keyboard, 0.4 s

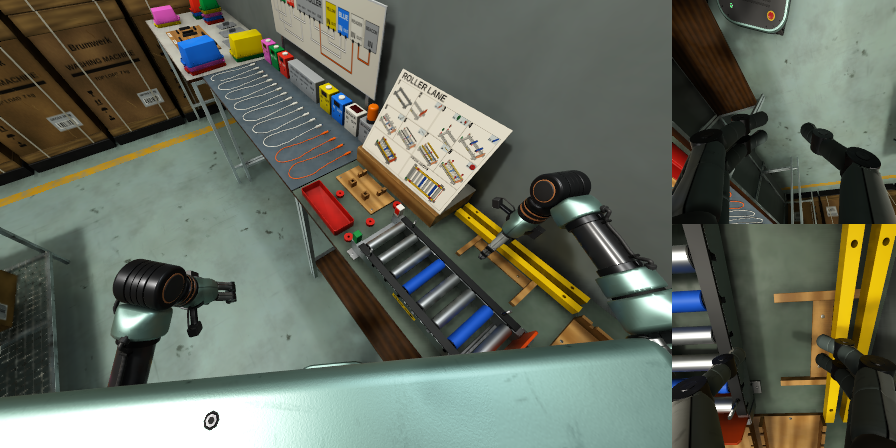R 449 610 336, -2 100 -1, 82 2 57, 79, tips 0 -52 146, 12 44 147, -12 44 147. L -292 601 185, -2 98 21, -97 3 -23, 36, tips 0 27 145, 12 -26 146, -12 -26 147. Base. Camera 731, 0 83 56, 100 0 0

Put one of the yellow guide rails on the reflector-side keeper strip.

R> d50 f1 w17 x30 thumb 0 10 0 index 0 -14 0 middle 0 -14 0
